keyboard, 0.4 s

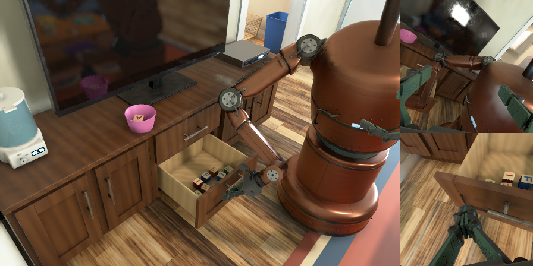R 163 1008 845, -66 74 12, 17 0 99, 0. L 534 425 696, -49 10 86, 79 -37 49, 138. Camera 1176, 3 61 79, 100 -5 0

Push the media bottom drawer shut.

R> f1
